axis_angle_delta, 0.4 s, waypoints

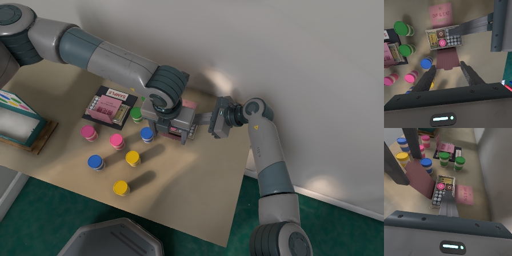R 680 8 835, -21 73 -65, 96 29 0, 0. L 573 11 902, -1 0 -100, 28 -96 0, 80. Base. Camera 356 -167 1566, 38 18 -91, 54 -84 6

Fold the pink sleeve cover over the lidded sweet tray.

right position: 0.0 0.0 -0.3; rotation: -0.98 0.17 -0.07 0.3; gripper: 0.0
left position: 6.1 1.8 1.0; rotation: 0.34 -0.90 0.28 0.4; gripper: 7.6
base: 0.0 0.0 0.0
